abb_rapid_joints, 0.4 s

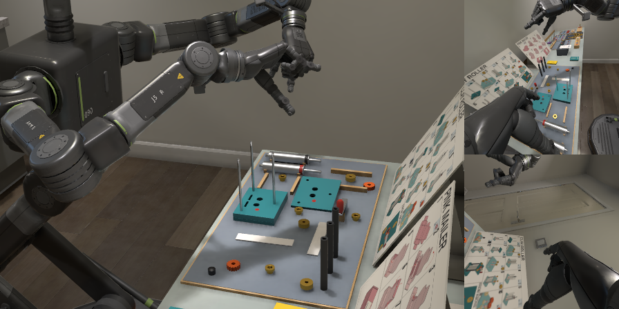R joints 93 43 -67 103 55 -40 -5, 614 -80 358, 79 10 -60, 25 85 47, 72, tips 15 -12 123, 16 106 124, 6 44 74, -10 40 67, -21 39 59. L joints 82 56 -54 88 112 -85 -10, 481 242 246, -29 -24 -93, -64 77 0, 72, tips 15 12 123, 16 -106 124, 6 -43 74, -10 -40 66, -21 -39 60. Torso joints 251. Base. Camera 895 -1253 821, -31 84 -45, 94 32 -6
T_ROB_R: MoveAbsJ [92.5,42.8,-67.4,103.4,55.1,-40.2,-4.9], vmax, fine, tool0;
T_ROB_R: g_MoveTo 71.8;
T_ROB_R: Set_thumb [15.1,-12.3,123.0];
T_ROB_R: Set_index [15.5,105.5,123.8];
T_ROB_R: Set_middle [6.1,43.6,74.2];
T_ROB_R: Set_ring [-9.8,40.2,66.5];
T_ROB_R: Set_little [-21.1,39.4,59.3];
T_ROB_L: MoveAbsJ [81.8,56.3,-54.0,87.7,112.2,-85.0,-9.9], vmax, fine, tool0;
T_ROB_L: g_MoveTo 71.7;
T_ROB_L: Set_thumb [15.1,12.3,123.0];
T_ROB_L: Set_index [15.6,-105.5,123.8];
T_ROB_L: Set_middle [6.1,-43.2,74.1];
T_ROB_L: Set_ring [-9.9,-40.0,66.2];
T_ROB_L: Set_little [-21.5,-38.7,60.1];
Set_torso [251.0];
Set_base [0.0,0.0,0.0];

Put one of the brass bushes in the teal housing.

T_ROB_R: MoveAbsJ [88.9,49.7,-63.2,97.4,81.3,-59.0,-6.2], vmax, fine, tool0;
T_ROB_R: g_MoveTo 71.3;
T_ROB_R: Set_thumb [14.9,-12.0,123.1];
T_ROB_R: Set_index [15.7,105.7,124.2];
T_ROB_R: Set_middle [6.0,43.6,74.2];
T_ROB_R: Set_ring [-9.5,40.2,66.9];
T_ROB_R: Set_little [-20.9,39.4,59.3];
T_ROB_L: MoveAbsJ [82.0,56.3,-53.9,87.7,112.3,-85.1,-9.8], vmax, fine, tool0;
T_ROB_L: g_MoveTo 72.0;
T_ROB_L: Set_thumb [15.0,11.9,123.1];
T_ROB_L: Set_index [15.7,-105.7,124.2];
T_ROB_L: Set_middle [6.1,-43.2,74.0];
T_ROB_L: Set_ring [-10.0,-40.1,66.1];
T_ROB_L: Set_little [-20.4,-38.5,60.9];
Set_torso [249.9];
Set_base [0.1,-0.1,0.0];
